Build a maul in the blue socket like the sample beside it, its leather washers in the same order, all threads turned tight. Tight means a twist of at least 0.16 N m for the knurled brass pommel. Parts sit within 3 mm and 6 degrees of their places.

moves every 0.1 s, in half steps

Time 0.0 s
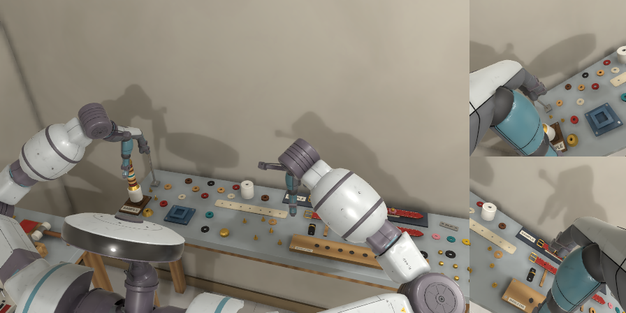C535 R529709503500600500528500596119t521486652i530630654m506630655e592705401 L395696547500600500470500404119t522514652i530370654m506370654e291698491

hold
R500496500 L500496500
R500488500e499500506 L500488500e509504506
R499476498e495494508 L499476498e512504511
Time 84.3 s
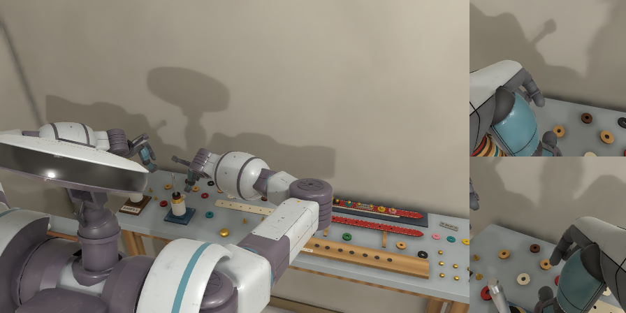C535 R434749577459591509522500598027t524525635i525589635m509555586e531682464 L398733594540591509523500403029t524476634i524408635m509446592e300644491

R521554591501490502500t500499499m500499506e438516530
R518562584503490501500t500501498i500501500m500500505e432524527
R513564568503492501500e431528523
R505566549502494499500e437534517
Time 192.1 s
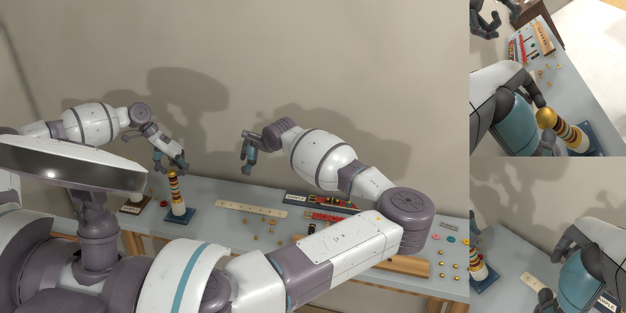C535 R487708543458591498495500600029t524524633i525593635m509554592e577661421 L422722561498600499402498520022t524471634i525413635m509445585e315651501

L497500499502416496500m500500507
L499498498502424496500m500500506e452460469
L499500498502434496500m500500505
L499498498502442496500
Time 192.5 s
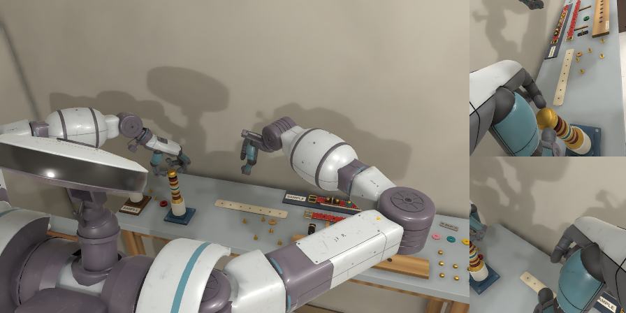C535 R487707543458591498495500600029t524524633i525593635m509554593e576660421 L421722561500600500405500468021t524471634i525413635m509445592e305643494

L497502499502444499500e487460487
L499500498500444500500
L501498497500446500500e497484495
L501498497501446502500e494520499
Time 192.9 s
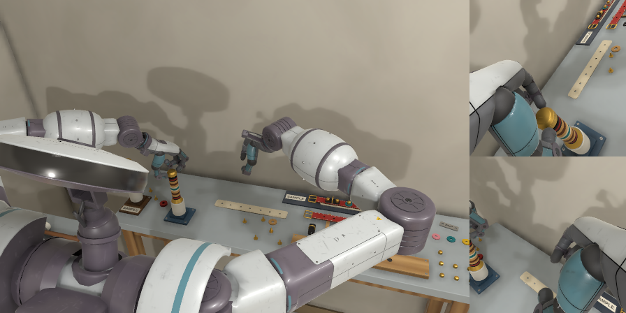C535 R488707543458591498495500600029t524524633i525593635m509554592e577661421 L421722561500600499425500433021t524471634i525413635m509445593e303637492

L499500498503446501500e490542499
L497504499503440501500
L498500501503432501500
L502498499501424502500
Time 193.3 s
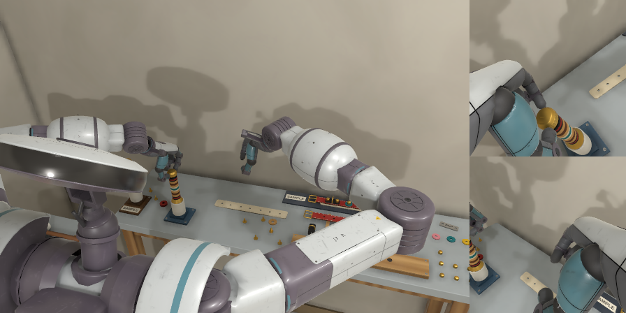C535 R487707543458591498495500600029t524524633i525593635m509554592e576660422 L420722561501600500463500407021t524471634i525413635m509445593e304643493

L501502497499414503500e558500534
L501500497499404503500
L502500499502398503500e591496546
L502500499500396504500
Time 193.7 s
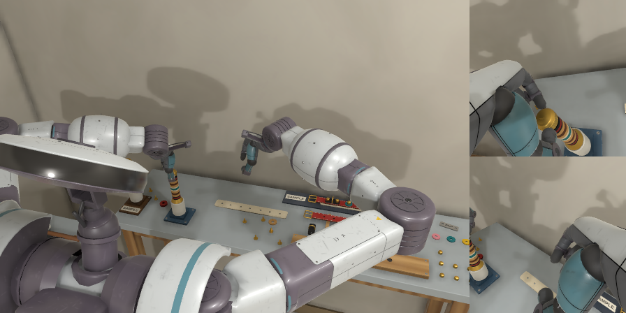C535 R487707543458591498495500600029t524524633i525593635m509554593e577660421 L421722560502600500532500405021t524471634i525413635m509445593e317643501

L501500497500396504500e606504543
L501502497499396506500
L502502496499396506500e609482532
L502502496498398504500e613444525
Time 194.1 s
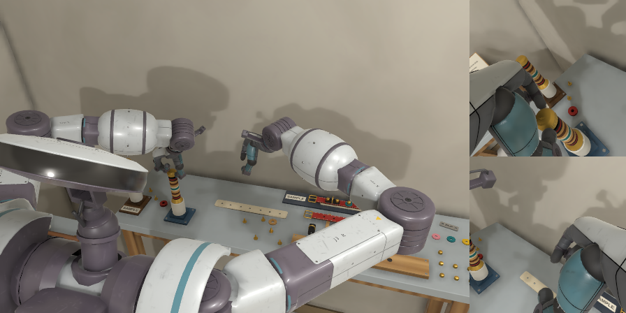C535 R487708543458591498495500600029t524524633i525593635m509554593e576660421 L421723559502600501588499453022t524471634i525413635m509445593e337644509

L503496498498416504500t500500499e597430514
L502496499498440504500e573444506
L499496498498468504500
L499498498498488501500
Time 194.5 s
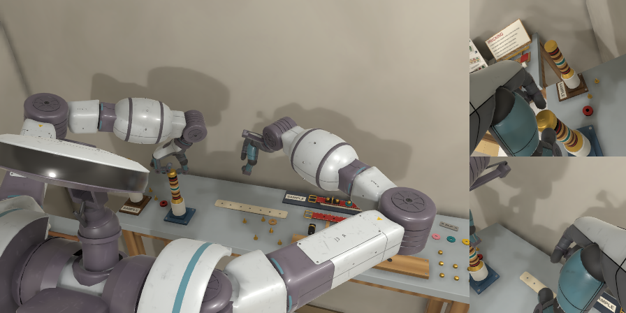C535 R488707543458591498495500600029t524524633i525593635m509554592e577660421 L421722559500600501599500488022t524471633i525413635m509445593e351633511

hold
Lt500500501
hold
Li500501501
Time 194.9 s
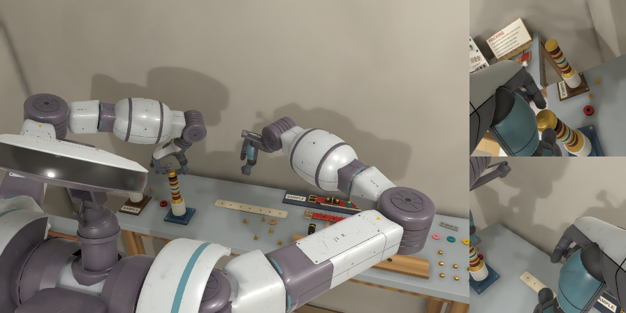C535 R487708543458591498495500600029t524524633i525593635m509554593e576660422 L421722559500600500599500488022t524472633i525413635m509445593e351633511

L503500501498502501500i501504501
L503500501498504501500
L503500501i501505500
Li500505500
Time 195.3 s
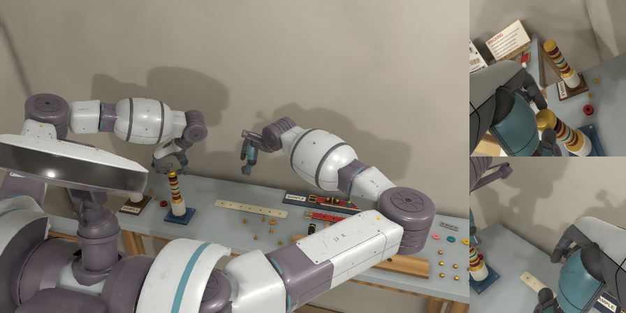C535 R487708543458591498495500600029t524524633i525593635m509554593e576660421 L422722559500600500599500486019t524471634i526417636m509445593e352633511

L502500499502502499500i500501500
L502500499500508500500t500497499i500502499m500500499
L500500500500524500500t500494499i500503498m500501496
L498500501500544500500t500496499e473478491
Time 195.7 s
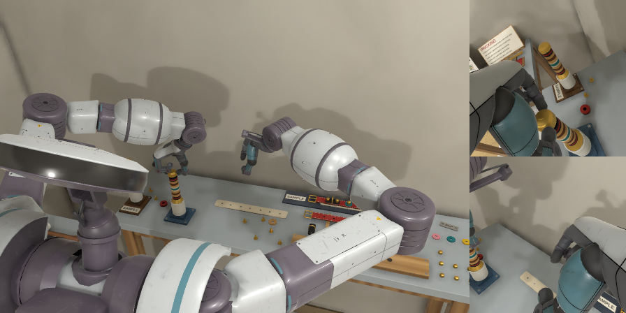C535 R487708543458591498495500600029t524524633i525593635m509554593e576660421 L422722559500600500597500475016t525469633i526418635m509446590e351632511

L496500500499570498500t500496499i501505498m500500496
L497500499499590498500m500500496e430476481
L497500499499602498500t500496498i501506498m500500496
L498500501501604497500t500495498i501507498m500500496e404484469
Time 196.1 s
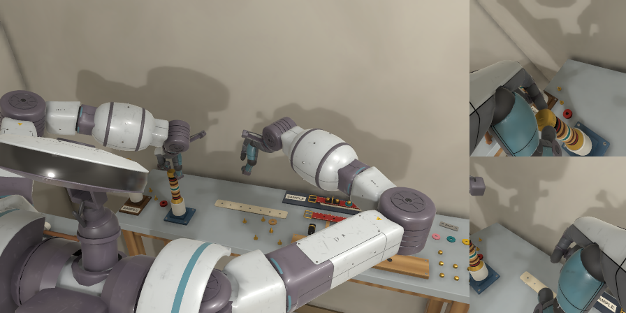C535 R487708543458591498495500600029t524524633i525593635m509554593e576660421 L421722560499600499561500421015t525468633i526418635m509446585e338628507

L498500501501604497500t499495498m500500496
L498502501501604497500t499494498i501508497m500500496e396500460
L498502501498604497500t499493497i501509496m500500496
L498502501498600497500m500499497e413512461
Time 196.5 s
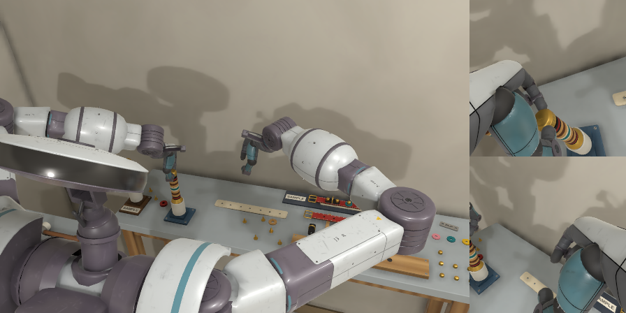C535 R487707543458591498495500600029t524524633i525593635m509554592e576660421 L421722560498600499490499400015t525468633i526418635m509446580e319627499

L499502503500590496500m500499498e433506467
L499502503500578496500e458494475
L499502503498568497500
L499502503498560497500e480494487
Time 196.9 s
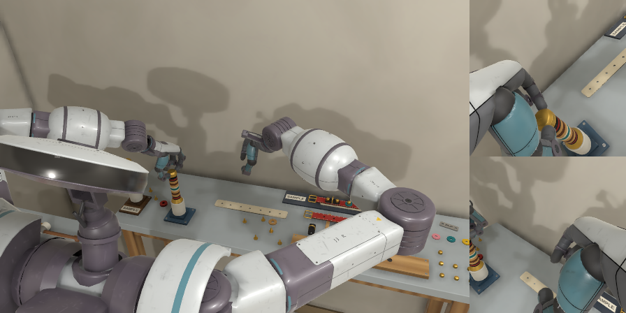C535 R487708543458591498495500600029t524524633i525593635m509554593e577661422 L422722560499600500439499421015t525467633i526418635m509445579e309626494

L499502503498554497500
L499502503498550497500
L502502503499550498500e485550503
L502500503499552498500e479582504
